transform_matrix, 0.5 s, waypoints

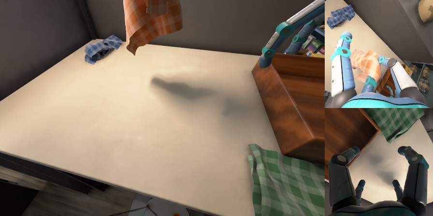R 368 -149 167, -1 0 -100, 0 100 0, 104, tips 0 -59 123, 59 0 123, 0 59 123, -59 0 123. L 484 140 403, 64 1 -77, 77 2 64, 0, tips 0 5 125, 75 0 122, 0 -3 127, -83 0 119. Base. Head 14 49. Camera 152 19 266, 64 16 -75, 25 -97 0
right matrix: -1.000 0.004 -0.009 0.368 0.004 1.000 -0.004 -0.149 0.009 -0.004 -1.000 0.167; gripper: 0.104; thumb: 0.000 -0.059 0.123; index: 0.059 0.000 0.123; middle: 0.000 0.059 0.123; ring: -0.059 0.000 0.123
left matrix: -0.018 0.766 0.642 0.484 1.000 0.017 0.007 0.140 -0.006 0.642 -0.767 0.403; gripper: 0.000; thumb: 0.000 0.005 0.125; index: 0.075 0.000 0.122; middle: 0.000 -0.003 0.127; ring: -0.083 0.000 0.119
base: 0.000 0.000 0.000
head: 0.249 0.851

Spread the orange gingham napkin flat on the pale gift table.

right matrix: -1.000 0.004 -0.010 0.368 0.004 1.000 -0.004 -0.149 0.010 -0.004 -1.000 0.167; index: 0.058 0.000 0.124; ring: -0.059 0.000 0.122
left matrix: -0.018 0.766 0.642 0.484 1.000 0.018 0.007 0.140 -0.006 0.642 -0.767 0.403; thumb: 0.000 -0.013 0.113; middle: 0.000 0.025 0.109; ring: -0.085 0.000 0.117
head: 0.285 0.465
